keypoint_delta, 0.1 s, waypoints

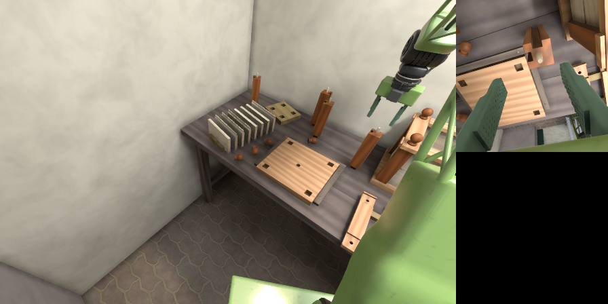R 553 457 617, -1 100 0, 70 0 -71, 64. Base. Camera 723, 0 71 70, 100 0 0

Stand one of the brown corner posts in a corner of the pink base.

R512520496503500502500499500 B500500500
